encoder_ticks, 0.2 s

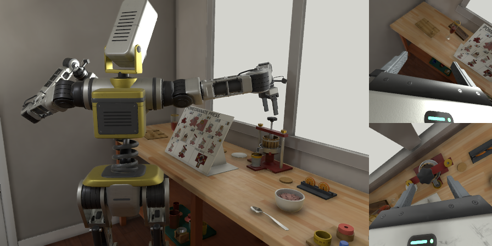R joints 42 103 -38 79 -93 89 60, 303 -672 292, 6 -23 -97, -98 -19 -1, 80. L joints 56 48 -21 112 -108 87 7, 515 214 380, 63 -44 -64, -58 -82 0, 110. Torso joints 457. Base. Camera -1103 -179 551, 97 -5 -22, -5 -100 0
2530,3216,1613,2951,988,3060,2732,80,2680,2590,1812,3324,815,3036,2133,110,457,0,0,2048

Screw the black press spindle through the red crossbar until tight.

2559,3333,1515,3125,981,2935,2796,80,2680,2591,1813,3325,815,3036,2133,110,457,0,0,2048
